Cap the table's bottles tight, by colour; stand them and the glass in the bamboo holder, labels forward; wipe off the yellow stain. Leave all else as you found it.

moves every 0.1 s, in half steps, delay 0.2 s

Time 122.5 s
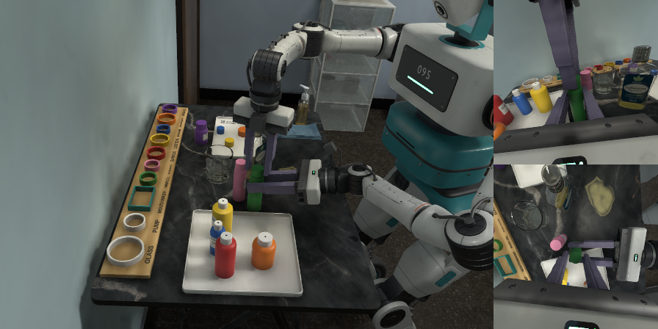C534 R517644461500600500596500471038e546583530 L512654462405524520520500598034e607619383

R499502499500406500500
R500502500500422500500e500494500
R500500500500440500500
R499498499500456500500
R500500500500474500500
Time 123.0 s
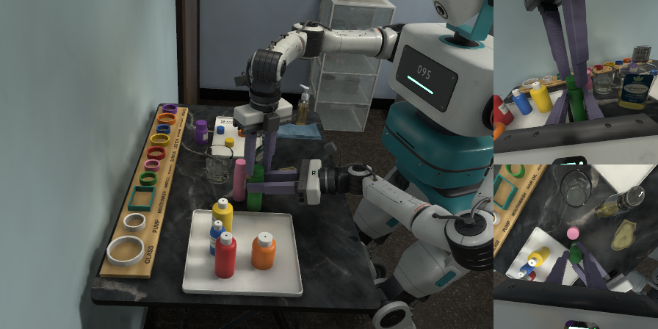C534 R516644461500600500584500555038e546583530 L512654462405524520520500598034e607619383

R500502500500490500480
hold
hold
hold
hold
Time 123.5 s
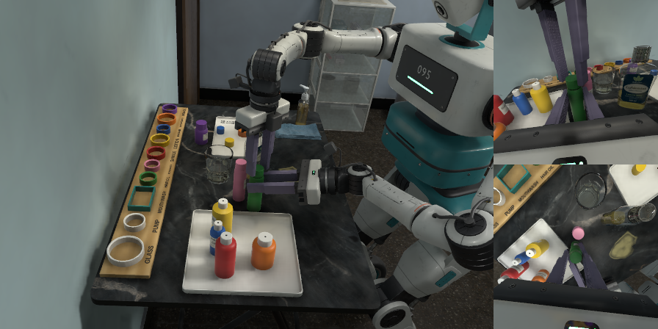C534 R517644461501600500573500568029e546583530 L512654462405524520520500598034e607619383

hold
R500500500500504500500
R500500500500522500500
R500500500500548500500
R500500500500576500500
R500500500500598500500
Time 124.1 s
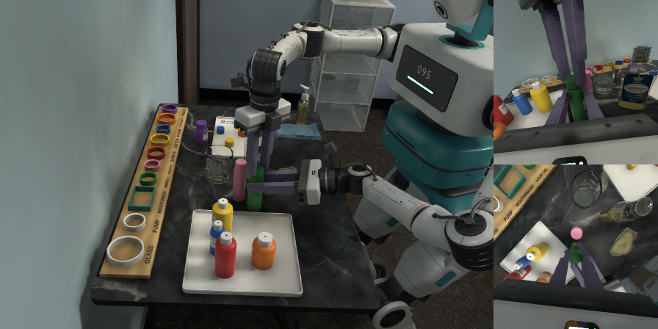C534 R517644461500600500581500558029e546583530 L512654462405524520520500598034e607619383

R500500500500606500500e500494500
R500500500500608500500
R500500500500608500500
R500500500500608500500
R500500500500608500500e500496500
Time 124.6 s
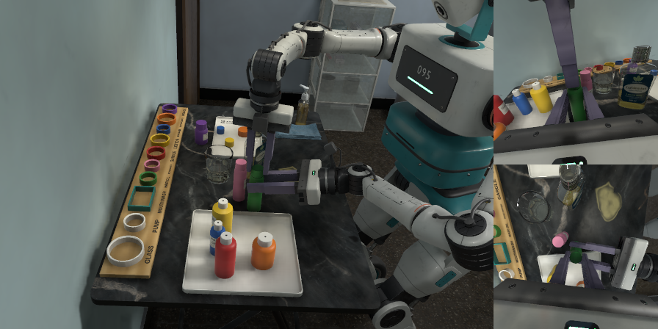C534 R517644461500600500598500478029e546583530 L512654462405524520520500598034e607619383

R500500500500608500500
R500500500500610500500
R500500500500610500500
R500500500500608500500e500498497
R500500500500608500500
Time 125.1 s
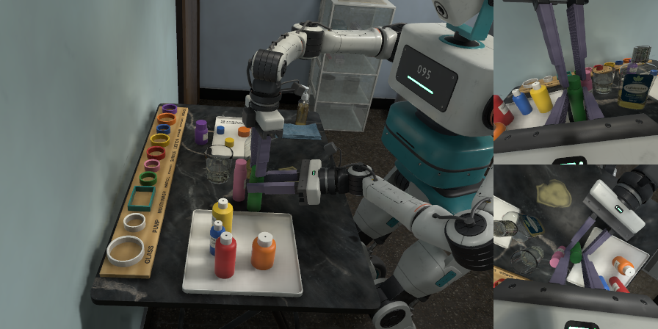C534 R516644461500600500520500402029e546584530 L512654462405524520520500598034e607619383

R500500500500608500500e500496497
R500500500500606500500
R500500500500598500500
R500500500500584500500
R500500500500560500500e500494497
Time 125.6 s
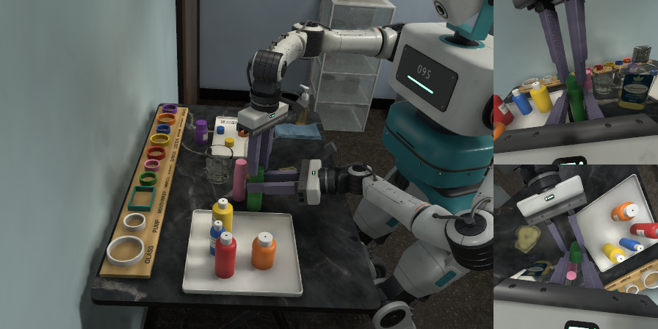C534 R516644461500600500427500431029e546583530 L512654462405524520520500598034e607619383

R500500500500540500500
R500500500500532500500
R500500500500528500500
R500500500500526500500
R500500500500526500500
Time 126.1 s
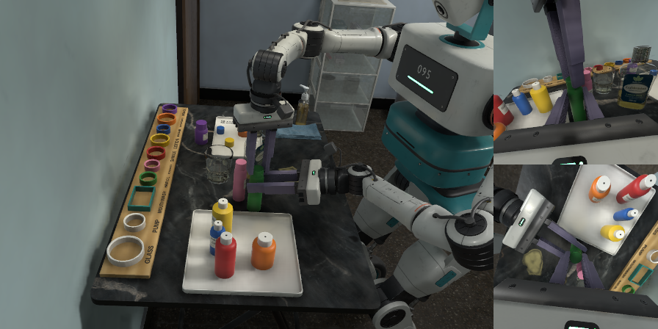C534 R516644461500600500404500473029e546583530 L512654462405524520521500598034e607619383

R500500500500524500500
R499500499500520500500
R499500499500514500500
hold
hold
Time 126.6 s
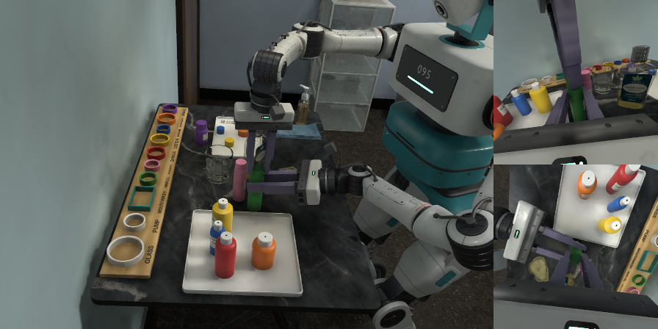C534 R517644461500600500400500491029e546583530 L512654462405524521522500598034e607619383

L500500500500500500500
hold
hold
hold
L500500500500500500500
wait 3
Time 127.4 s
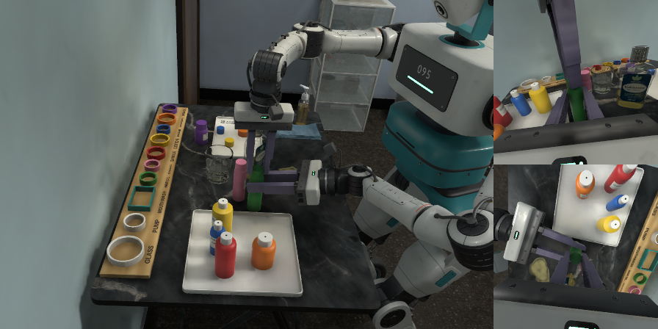C534 R517644461500600500400500493029e546583530 L512654462405524522523500597034e608618382

L500500500500500500513
hold
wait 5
L504500499500498500500
L511498494500496500500
L523492492500496500500
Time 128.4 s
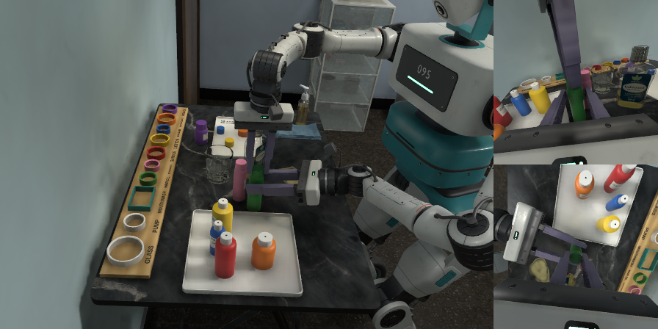C534 R516644461500600500400500494029e546583530 L512654462405524522523500597047e608618382

L533486490500498500516
L538480485500498497500
L537474472500498494500
L528476449499496490500
L521486425497496489500
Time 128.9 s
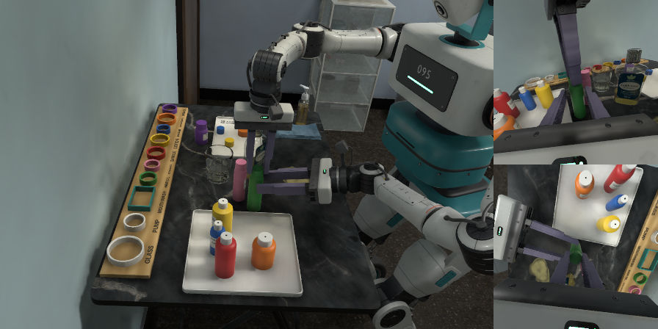C534 R516644461500600500400500494029e546583530 L519651460405525519520500598047e611617379

R500498500500484500500 L517500404499496487500
R500494500500462500500 L517512384497494486500
R500492500500436500500 L516518380497494486500
R500494500500410500500 L516524385497492486500
R500498500500396500500 L514530404499492487500
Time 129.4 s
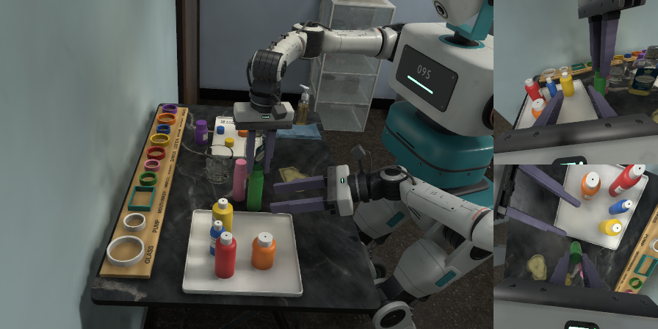C534 R516644461500600500402500480029e546583530 L526649437408536515516500599063e628606366

R500500500500392500500e500496503 L510534428497494489500
R500500500500392500500 L504532456497496492500
R499500501501392499500 L503524480499498496500
R500500500501392499500 L503516494
R500500500500392500500e500496497
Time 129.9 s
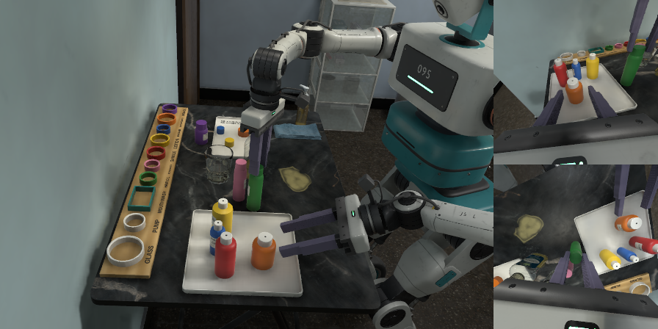C534 R516643461500600500460500408029e546583530 L529656414412546509511500599063e642599362

R500500500501392501500 L499500501
R500498500500390500500
R500498500500390500500
R500500503500392500500e499496501
R501500501500392500500
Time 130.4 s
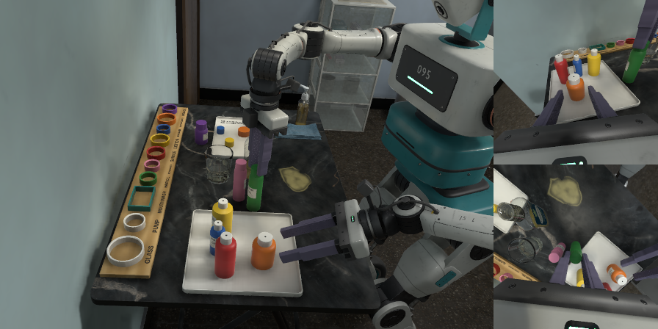C534 R516643461500600500559500419029e546584529 L529659413412547509510500599063e642600362

R500498500500392500500
R500500500500392500500
R500500500500392500500e500496500
R500500500500406500500
R500498500500428500500
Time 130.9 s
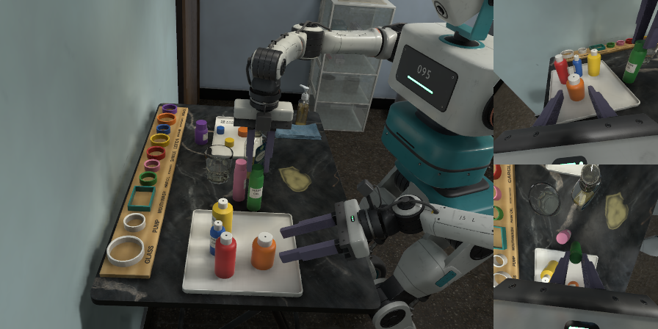C534 R516643461500600500600500510029e546584530 L529658413412547509510500599063e642600362

R501502499500446500500
R500506500500458500500
R500506500500474500500
R500502500499490501500
hold
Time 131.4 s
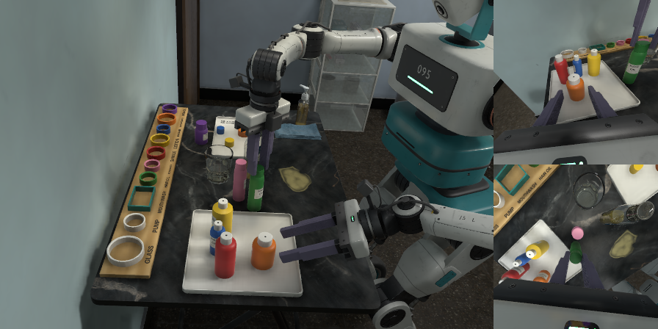C534 R516644461500600500572499569029e546584530 L529659414412547509510500599063e642600362

R500500500500500500500
hold
hold
L494502500
R500500500500500500511 L487506501
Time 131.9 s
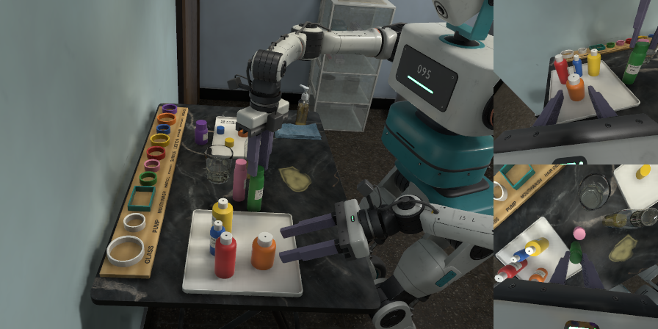C534 R516644461500600500569500572029e546584530 L529658414412547509510500599063e642600362

L477514503500500497500
L466520503e460502508
L459522504
L459522504
L466518503
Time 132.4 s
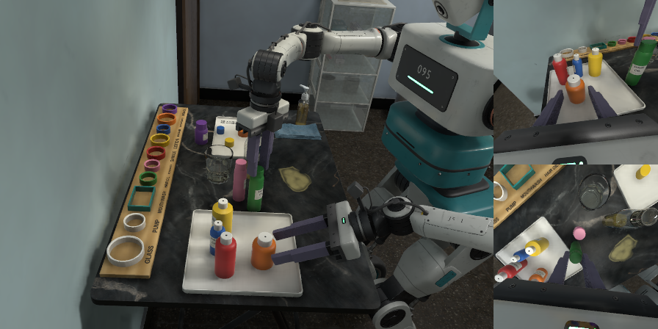C534 R516644461500600500569500572040e546584530 L524661414412547509510500599063e636601363

L477512503500500500478
L487508501
hold
hold
hold
